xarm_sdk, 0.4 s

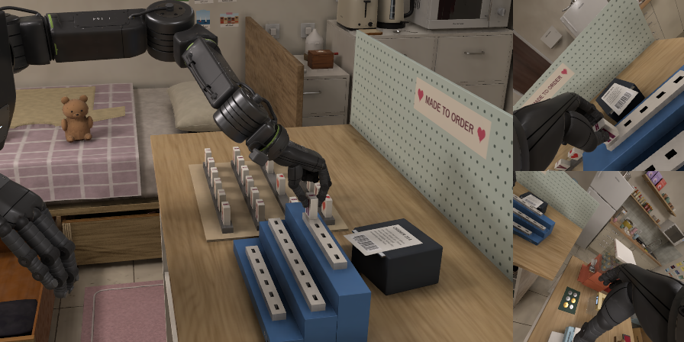R 377 -424 304, 0 0 -100, 100 0 0, 81, tips 13 -10 103, 18 89 104, 3 90 105, -11 90 102, -24 88 86. L 641 125 138, 15 6 -99, -94 -29 -16, 7, tips 13 -29 104, 20 -49 106, 6 -49 105, -9 -36 48, -18 -35 43. Base. Camera 649 -930 627, -9 92 -38, 99 10 1
right.set_servo_cartesian([377.2, -423.9, 303.6, 180.0, -0.1, 90.0])
right.set_gripper_position(850)
right.move_thumb(12.5, -10.4, 103.3)
right.move_index(17.7, 89.0, 104.3)
right.move_middle(3.3, 89.6, 105.3)
right.move_ring(-10.5, 89.9, 102.2)
right.move_little(-23.7, 87.8, 85.8)
left.set_servo_cartesian([641.4, 124.5, 137.9, -170.8, 0.9, -72.6])
left.set_gripper_position(73)
left.move_thumb(13.1, -29.5, 103.9)
left.move_index(19.7, -49.0, 105.6)
left.move_middle(5.5, -49.0, 105.1)
left.move_ring(-8.8, -36.0, 47.8)
left.move_little(-18.4, -34.8, 43.3)
base.move(0.0, 0.0, 0.0)

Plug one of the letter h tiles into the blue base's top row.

right.set_servo_cartesian([378.1, -424.0, 303.2, 180.1, 0.0, 90.0])
left.set_servo_cartesian([640.7, 124.6, 123.5, -171.2, 1.0, -72.6])
left.set_gripper_position(0)
left.move_thumb(21.2, -74.2, 69.7)
left.move_index(14.7, -22.1, 90.6)
left.move_middle(3.7, -23.6, 89.1)
left.move_ring(-8.8, -36.0, 46.8)
left.move_little(-18.1, -34.7, 43.3)
base.move(-0.1, 0.1, 0.0)
